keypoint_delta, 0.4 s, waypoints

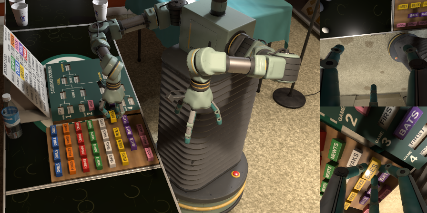R -145 1171 1379, 0 100 0, 96 0 27, 27, tips 0 -24 146, 16 12 144, -16 12 145. L 153 886 1012, 0 100 0, -65 0 76, 142, tips 0 82 147, 71 -41 147, -71 -41 147. Base. Camera 1928, 3 63 78, 100 -5 0

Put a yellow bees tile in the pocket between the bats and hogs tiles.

R450485581531502499502498491t500506498i500496500m501496499 L499499501501501500501501500 B500500500
